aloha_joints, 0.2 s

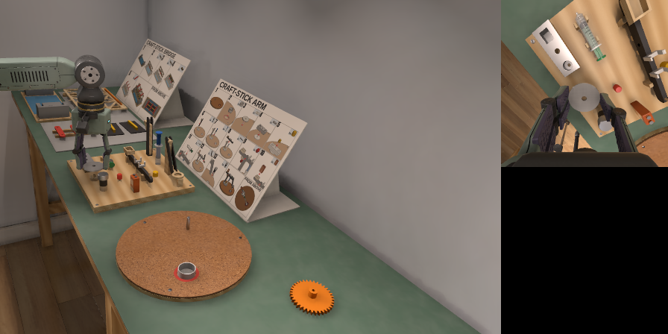R joints -86 99 81 114 78 94 110, 612 207 55, 0 0 -100, 65 -76 0, 52. Torso joints 608. Base. Camera 82 -665 560, 74 51 -44, 61 -78 13
[-1.507, 1.720, 1.417, 1.998, 1.369, 1.648, 1.919, 0.43, 0.608, 0.000, 0.000, 0.000]

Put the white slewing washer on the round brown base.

[-1.485, 1.748, 1.383, 1.998, 1.329, 1.667, 1.880, 0.37, 0.608, 0.000, 0.000, 0.000]
